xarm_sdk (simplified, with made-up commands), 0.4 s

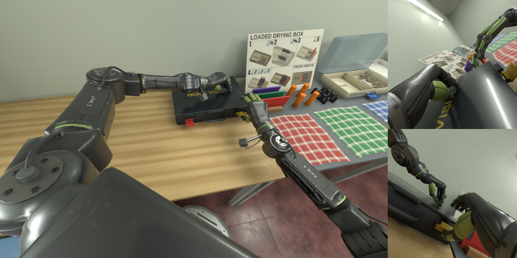R 587 52 83, 65 51 -57, 45 35 82, 69, tips 16 4 124, 21 88 125, 4 89 125, -13 89 122, -27 88 110. L 672 156 85, 50 -42 -76, -59 48 -65, 0, tips 15 -48 121, 23 -54 126, 4 -52 125, -12 -47 122, -28 -49 109. Base. Head 28 52. Camera 88 36 506, 54 29 -79, 47 -88 0
right.set_servo_cartesian([587.2, 51.5, 82.9, 124.7, 0.2, 128.1])
right.set_gripper_position(615)
right.move_thumb(15.6, 4.0, 124.2)
right.move_index(21.4, 88.4, 125.2)
right.move_middle(3.7, 88.6, 125.1)
right.move_ring(-12.8, 89.0, 121.7)
right.move_little(-27.0, 87.8, 109.6)
left.set_servo_cartesian([672.4, 156.5, 84.8, -139.3, -0.3, -129.3])
left.set_gripper_position(0)
left.move_thumb(14.7, -48.0, 121.0)
left.move_index(22.6, -53.8, 126.1)
left.move_middle(4.4, -51.7, 125.2)
left.move_ring(-12.4, -47.0, 122.2)
left.move_little(-27.8, -49.0, 109.4)
base.move(0.0, 0.0, 0.0)
head.move(27.9, 52.1)

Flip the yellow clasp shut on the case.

right.set_servo_cartesian([590.8, 54.8, 95.2, 124.7, 0.2, 128.1])
right.set_gripper_position(608)
right.move_thumb(14.6, 4.9, 124.2)
right.move_index(21.4, 87.8, 125.2)
right.move_middle(3.7, 88.8, 125.1)
right.move_ring(-12.8, 89.2, 121.7)
right.move_little(-27.8, 91.4, 108.2)
left.set_servo_cartesian([672.1, 156.8, 79.6, -139.8, -0.4, -129.3])
left.move_thumb(15.6, -49.0, 122.0)
left.move_index(21.3, -47.6, 123.9)
left.move_middle(4.6, -50.1, 124.1)
left.move_ring(-12.4, -50.0, 121.2)
left.move_little(-27.8, -52.8, 109.4)
base.move(0.1, 0.1, 0.0)
